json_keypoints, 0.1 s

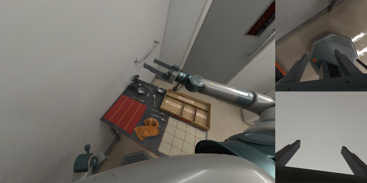R 580 -197 1277, 73 68 10, -67 68 29, 128. L 195 221 776, -1 -3 -100, 44 -90 2, 83. Base. Head -12 50. Camera 127 -18 1590, 62 -13 -77, -21 -98 0
{"right": {"points": [492.5, -278.3, 1264.6, 629.7, -247.3, 1255.2, 530.0, -146.6, 1298.1]}, "left": {"points": [196.4, 224.0, 895.7, 217.9, 175.0, 776.7, 172.7, 267.1, 774.8]}, "base": [0.0, 0.0, 0.000], "head": [-0.209, 0.877]}

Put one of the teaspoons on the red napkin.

{"right": {"points": [516.1, -300.1, 1231.2, 646.9, -294.6, 1179.0, 600.2, -199.0, 1281.9]}, "left": {"points": [196.2, 224.4, 895.6, 217.7, 175.3, 776.6, 172.5, 267.4, 774.7]}, "base": [0.2, 0.0, 0.000]}
